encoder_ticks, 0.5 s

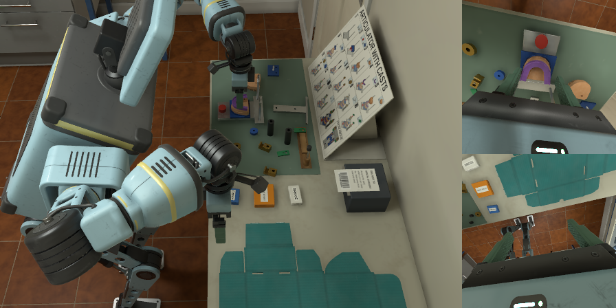R joints 26 127 29 119 132 -88 40, 375 -328 278, 0 0 -100, 0 -100 0, 110. L joints 142 54 -112 122 -83 79 61, 439 246 70, 0 0 -100, 7 100 0, 69. Torso joints 339. Base. Camera 397 -911 1206, 0 63 -78, 100 -2 -1
2341,3498,2373,3402,3549,1052,2500,110,3661,2667,770,3438,1099,2948,2742,69,339,0,0,2048

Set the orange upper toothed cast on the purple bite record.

2341,3498,2373,3402,3549,1052,2500,110,3669,2732,781,3388,1107,2989,2217,69,339,0,0,2048
